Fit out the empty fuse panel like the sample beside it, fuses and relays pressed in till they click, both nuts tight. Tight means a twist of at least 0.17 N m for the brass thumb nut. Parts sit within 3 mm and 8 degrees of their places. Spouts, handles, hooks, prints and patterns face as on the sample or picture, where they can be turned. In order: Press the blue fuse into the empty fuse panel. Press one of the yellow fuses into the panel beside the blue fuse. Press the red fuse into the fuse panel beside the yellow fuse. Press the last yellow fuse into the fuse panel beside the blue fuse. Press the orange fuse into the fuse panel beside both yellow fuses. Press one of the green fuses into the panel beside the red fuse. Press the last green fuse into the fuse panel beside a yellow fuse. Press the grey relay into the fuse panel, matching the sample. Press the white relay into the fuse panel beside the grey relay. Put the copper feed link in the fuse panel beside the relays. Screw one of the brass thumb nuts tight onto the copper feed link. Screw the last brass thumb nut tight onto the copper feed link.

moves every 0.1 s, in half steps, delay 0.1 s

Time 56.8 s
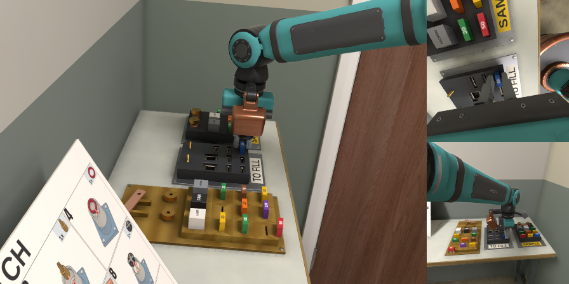C527 R525619479500600500600500495018

R493464448
R485478411
R480488381
R477494361
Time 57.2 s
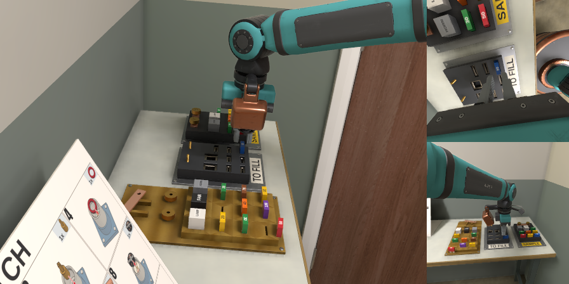C527 R524613472500600500600500495018

R474496351
R474498349
R474498349
R474498349
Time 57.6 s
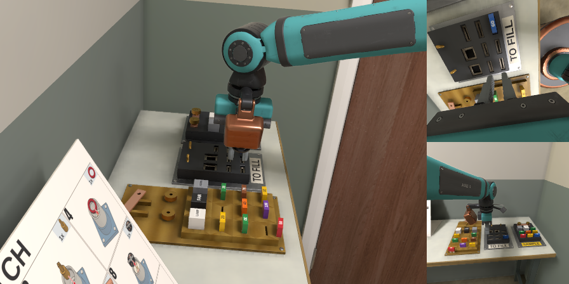C527 R520613450500600501600500495018

R476498349498498500500
R476498353
R477498359
R481498385
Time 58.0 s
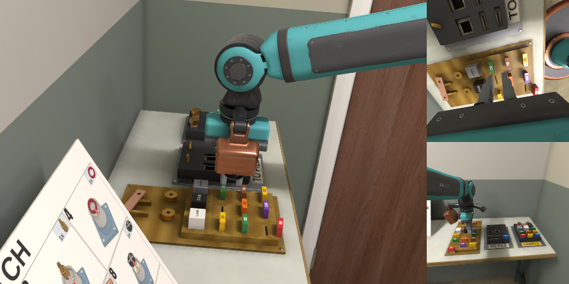C527 R516613426500600501600500495018

R486498415
R492498452
hold
hold
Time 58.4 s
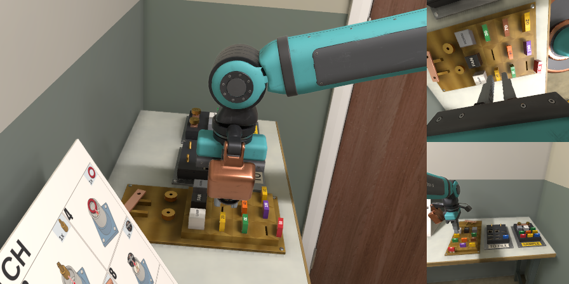C527 R513613410500600501600500496018

R502498498
hold
hold
R500514500
R500530500
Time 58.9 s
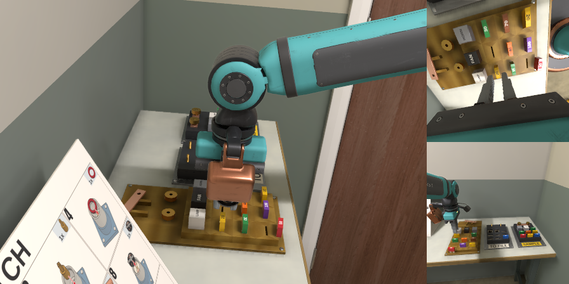C527 R513613409500600500600500496018

R500542500
R500544500
R502534500
R502524500
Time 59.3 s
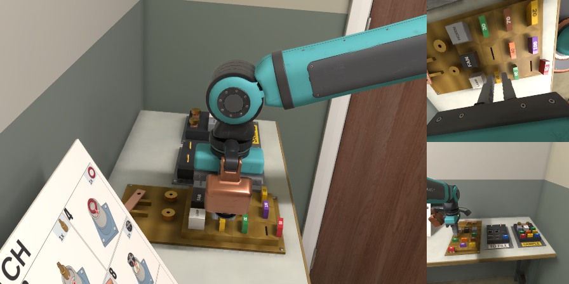C527 R512619409500600500600500496018

R502514500
hold
hold
R502498500500500500482
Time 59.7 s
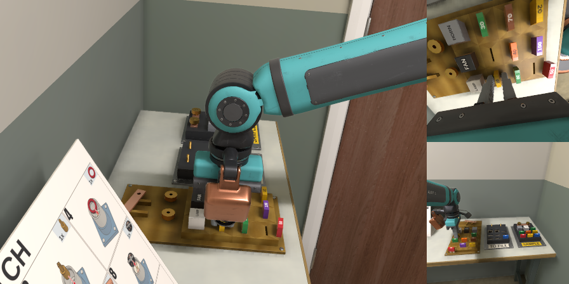C527 R512622409500600500600500496018

hold
hold
hold
R502494500
R502474500
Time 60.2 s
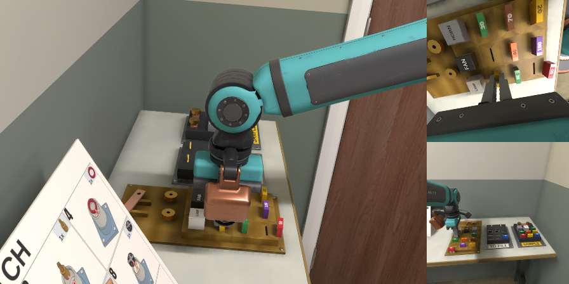C527 R512622409500600500600500496008

R502452502
R505428514
R509418534
R517434569
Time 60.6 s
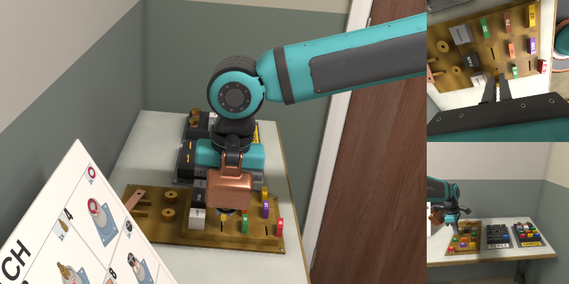C527 R512615410500600500600500496008

R525460603
R530484629
R534494643
R534498649
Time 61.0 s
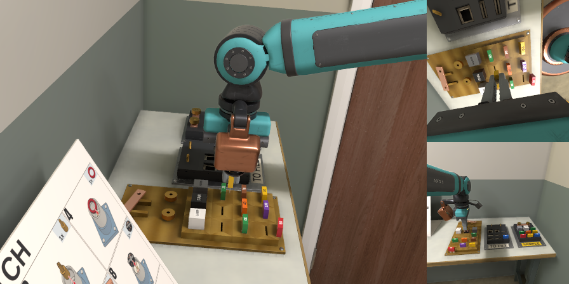C527 R516608426500600499600500496008

R537498651
R535498651
R534500647
R532504629
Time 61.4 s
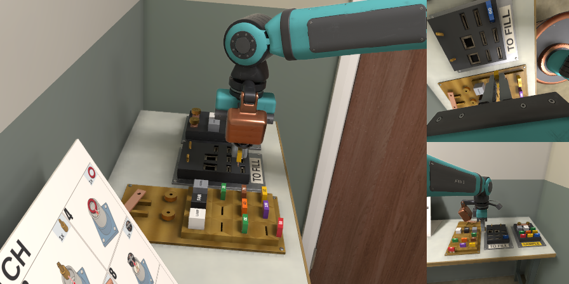C527 R521608450500600499600500496008

R527512605
R517524569
R510532538
R505528514
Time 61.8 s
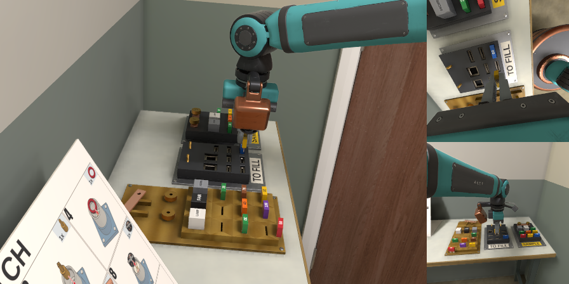C527 R525610466500600499600500496008

hold
hold
hold
hold
R502512500
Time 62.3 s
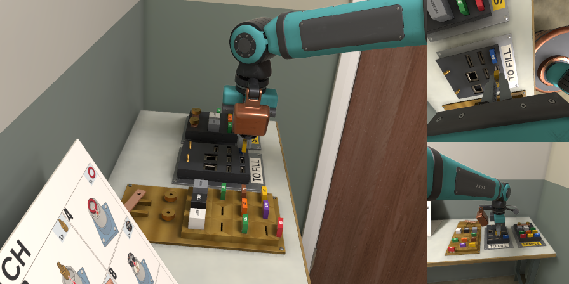C527 R525613467500600500600500496008

R502524500
R502532500
R502530498
R502526498
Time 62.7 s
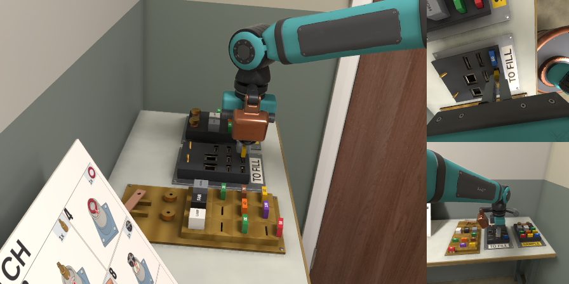C527 R525617467500600500600500496008

R502524498
R504524500
R504524500
R504528500
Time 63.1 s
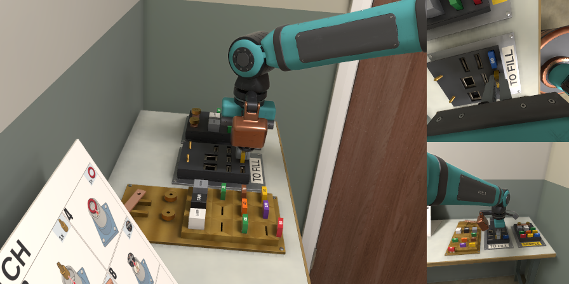C527 R525620467500600500600500496008

R504528498
R502530498
hold
hold
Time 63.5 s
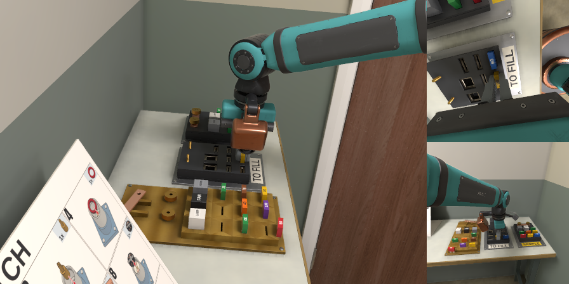C527 R525621467500600500600500496008

hold
R502514500
R502502500500500500510
R502500500
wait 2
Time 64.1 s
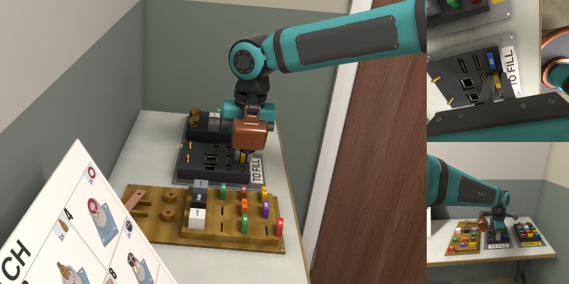C527 R525621467500600500600500496017

R500496500
R502480500
R502462496
R505448486
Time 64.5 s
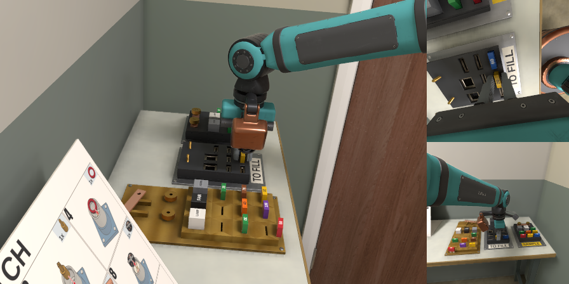C527 R525620467500600500600500496018

R509448468500502500500
R515464437500504500500
R522480409
R528492382500506500500
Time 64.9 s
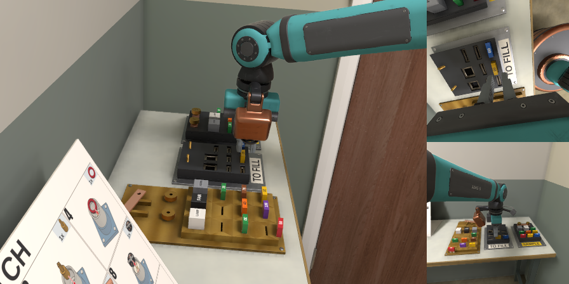C527 R526613462500600500600500494018

R531496370500508500500
R531498364498510500500
R532498363498512500500
R534498362498510500500
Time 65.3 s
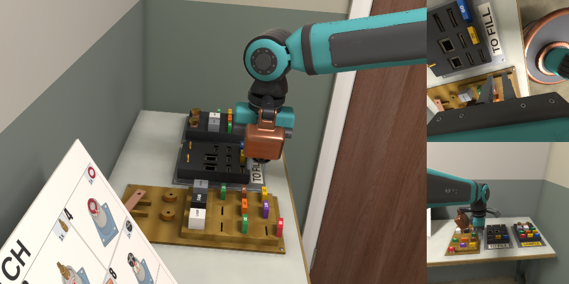C527 R530613441500600501600500490018

R532498362498510502500
R532498365498508502500
R529498375498508500500
R523498399
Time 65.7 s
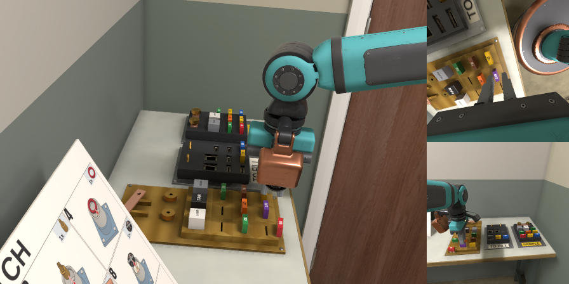C527 R535613420500600501599500485018

R517498428498504500500
R509498460
hold
R503500493
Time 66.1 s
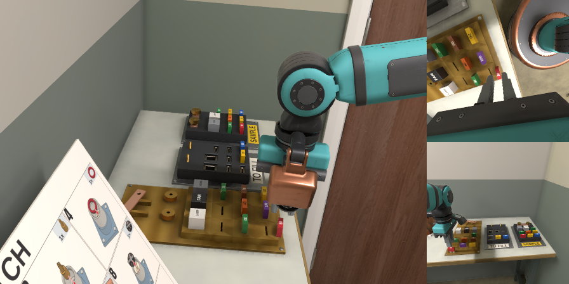C527 R538613408500600500598500483018

hold
hold
hold
R502512500
R500528502
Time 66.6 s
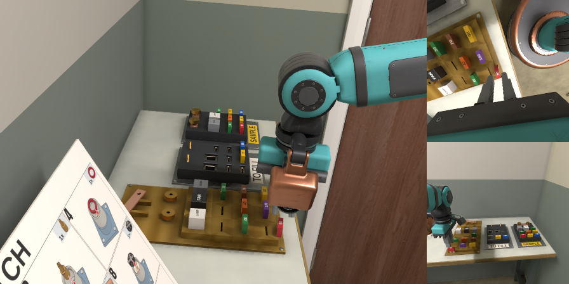C527 R538613408500600500598500483018

R500540502
R500542502
R502534500
R502524500
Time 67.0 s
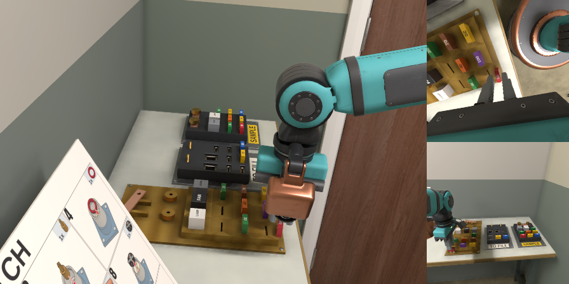C527 R538618408500600500598500483018

R502512500
hold
hold
R502498500500500500482
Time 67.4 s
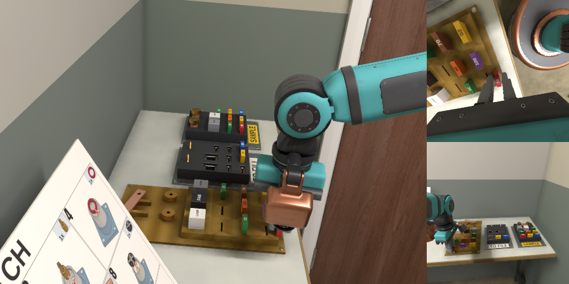C527 R538622408500600500598500483018

hold
hold
hold
R502496502
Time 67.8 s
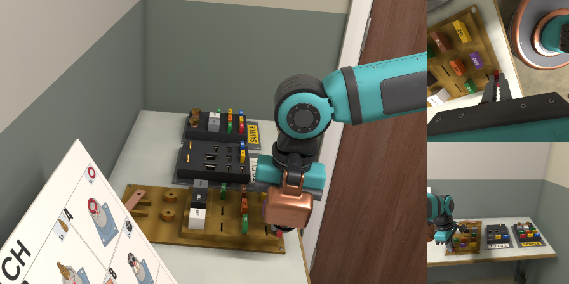C527 R538622408500600500598500483008

R502480502
R500460502
R500434510
R494420523
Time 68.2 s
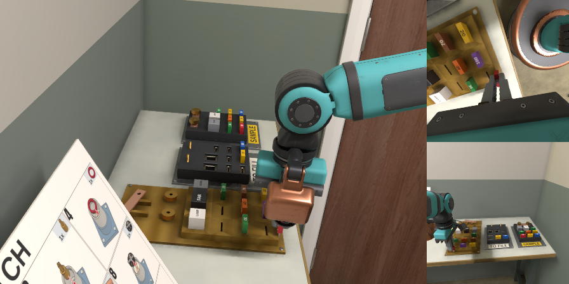C527 R538618408500600500598500483008

R487432553500498500500
R478454583500496500500
R473478610500492500500
R468492625502490500500
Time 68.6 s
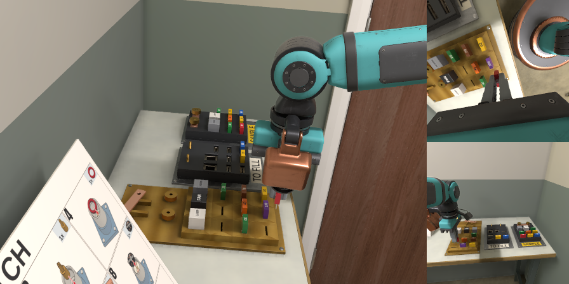C527 R535608416500600499599500484008

R466498633502488500500
R467500636502488500500
R466500635502488500500
R468500630502490500500
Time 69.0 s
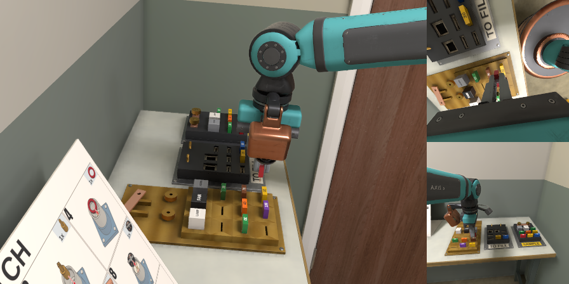C527 R530608437500600499600500490008

R472506613502492500500
R479514588502494500500
R488526555
R494530528
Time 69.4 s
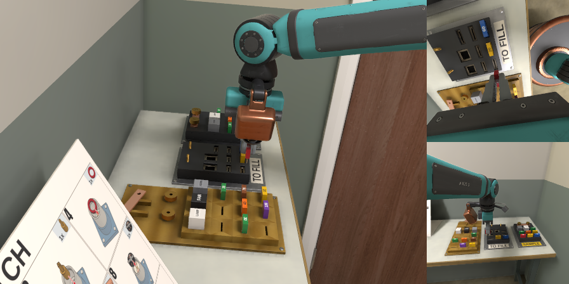C527 R525609454500600499600500495008

R499524510
hold
hold
R502500498
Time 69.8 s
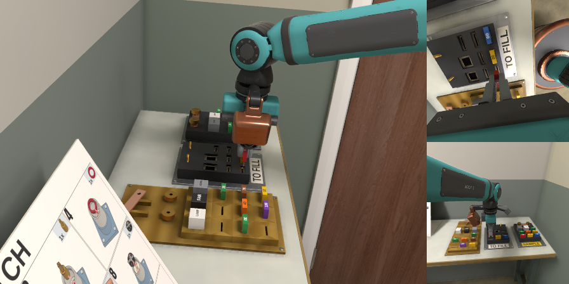C527 R524613457500600500600500495008

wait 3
R502510500
R502522498
R502530498
R502528498
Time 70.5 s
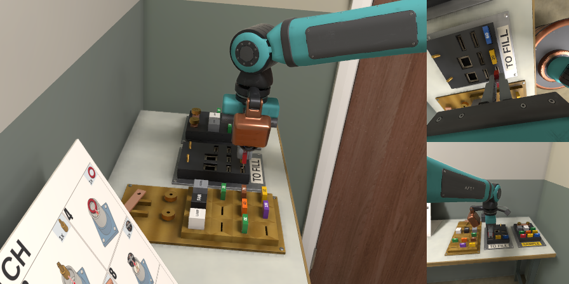C527 R524615457500600500600500495008

R502524500
R502522500
R502524500
R502526500
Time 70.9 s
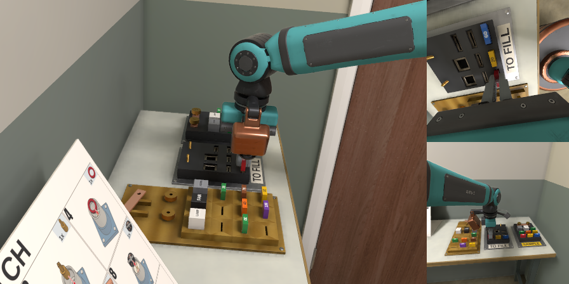C527 R524619457500600500600500495008

R502530500
R502530500
hold
hold
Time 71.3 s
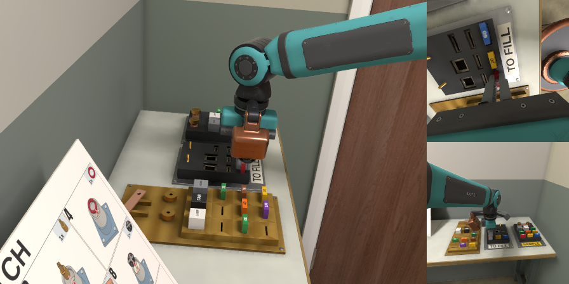C527 R524621457500600500600500495008

hold
hold
R502512498
R502502498500500500510
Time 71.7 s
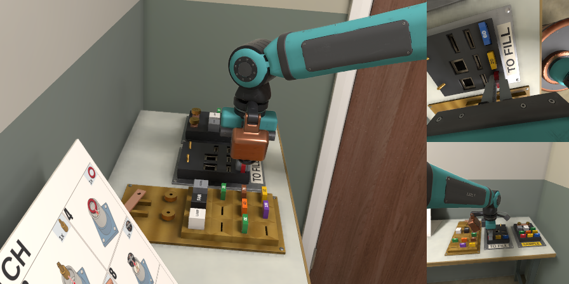C527 R524621457500600500600500495008

R502498498
hold
hold
R502496500
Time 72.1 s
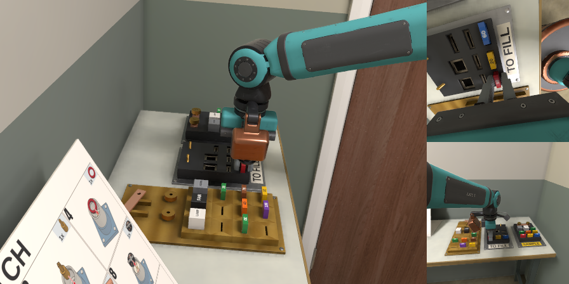C527 R524621457500600500600500495017

R502480500
R502464498
R505450488
R513450473
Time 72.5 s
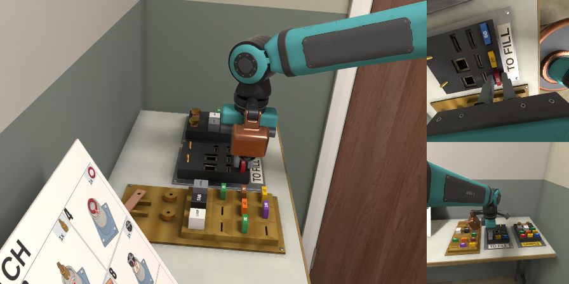C527 R524618457500600500600500495018

R523464445
R534478418
R541490396
R543496392
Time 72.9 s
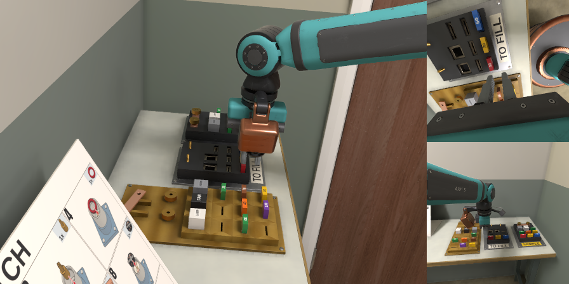C527 R528613448500600500600500495018

R535498408
R527498433
R514498463
hold
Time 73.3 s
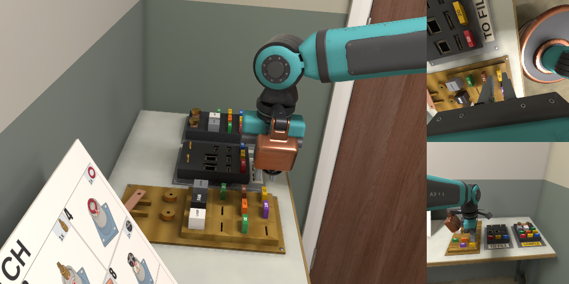C527 R533613434500600501600500495018

R504498496
hold
hold
R502498500
R500502500
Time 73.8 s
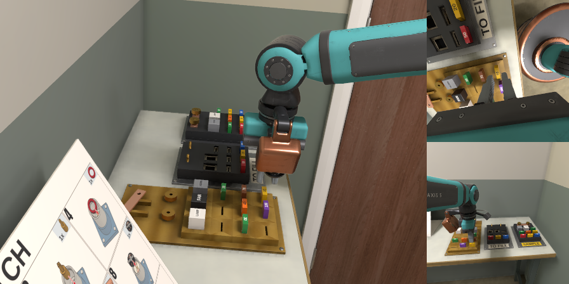C527 R534613432500600500600500495018

R500514500
R500528500
R500538500
R502540500
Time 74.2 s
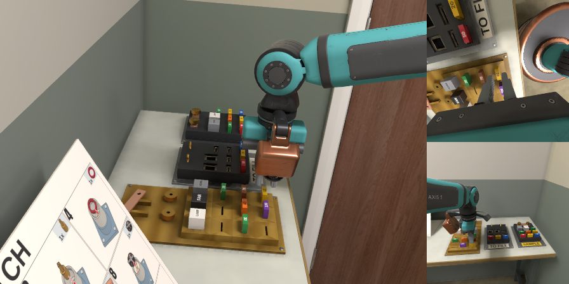C527 R533615432500600500600500495018

R502534500
R502526500
hold
hold
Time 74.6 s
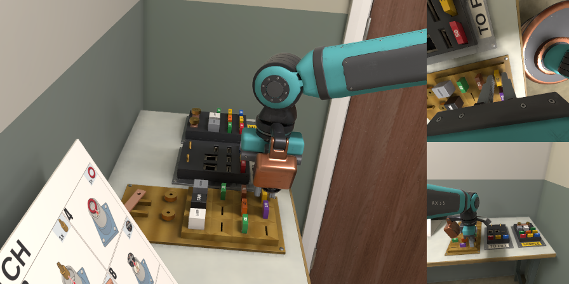C527 R533621432500600500600500495018

hold
R502498500500500500482
hold
hold
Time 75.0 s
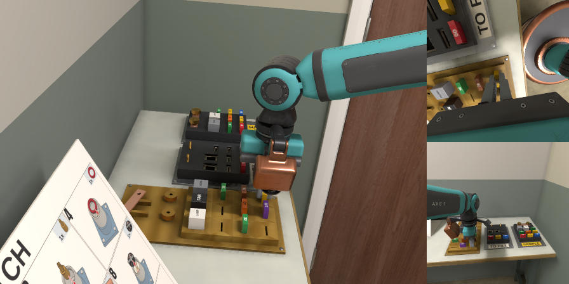C527 R533622432500600500600500495008

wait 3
R502478500
R502456500
R500430502500508500500
R500418506500520500500
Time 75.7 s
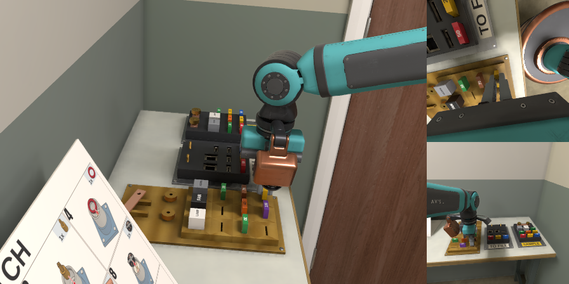C527 R533618432500600500600500495008

R497432516500544500500
R494456525500566500500
R489482538500590500500
R485494547500606500500
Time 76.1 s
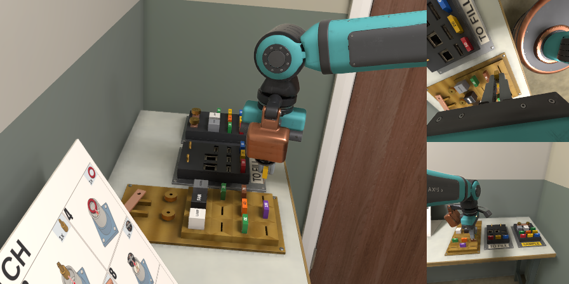C527 R532608435500600500596500471008

R481498557500616500500
R481498564501620502500
R480498568501620502500
R479498569502620501500
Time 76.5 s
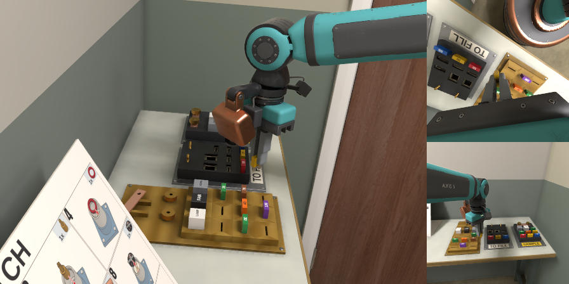C527 R529608444500600499559499420008

R479498569502620501500
R478498569501622498500
R479498569500622498500
R479498569500622500500
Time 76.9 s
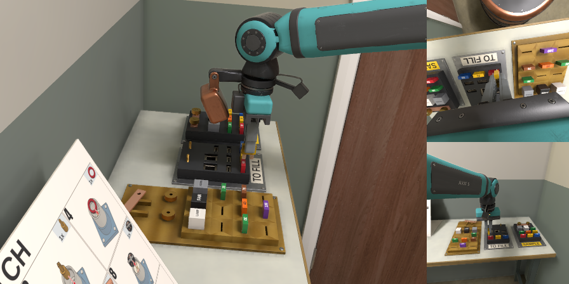C527 R526608455500600499496499400008

R478498569502620500500
R480498567502620499500
R479498566502620499500
R481498563502620499500
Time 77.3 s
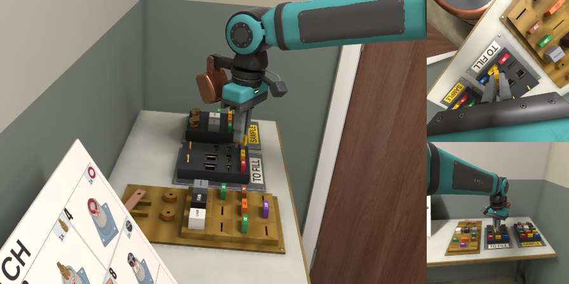C527 R522608466500600499435500424008

R484498557501618501500
R487498547502610501500
R490504535502592501500
R493510525500570500500
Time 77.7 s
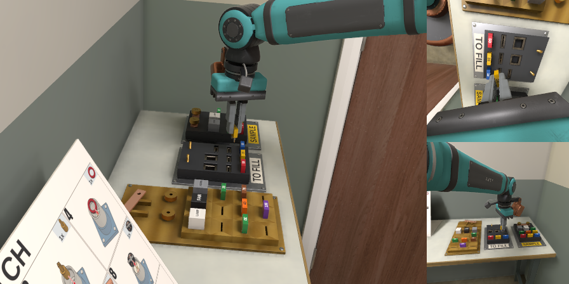C527 R519608475500600500402500479008

R496524514500544500500
R498530506
R502526500
hold
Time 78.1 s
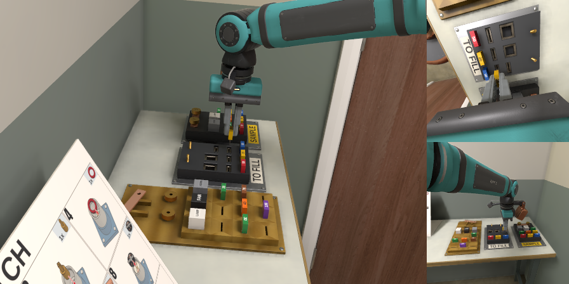C527 R518612478500600500400500504008

hold
hold
R502496500500502500500
hold
hold
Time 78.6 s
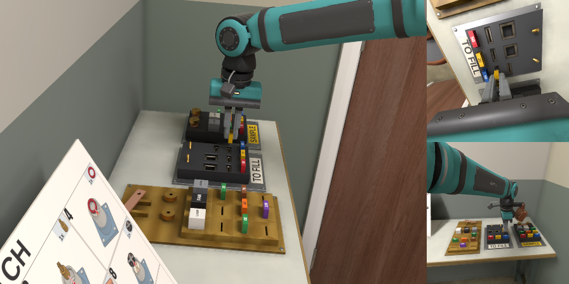C527 R518613478500600500400500504008

hold
R502510498
R500520498
R500528498
R502528498
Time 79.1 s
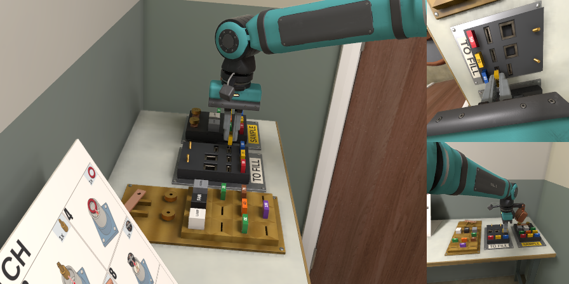C527 R518615478500600500400500505008

R502526498
R502524498
R502522500
R502522500
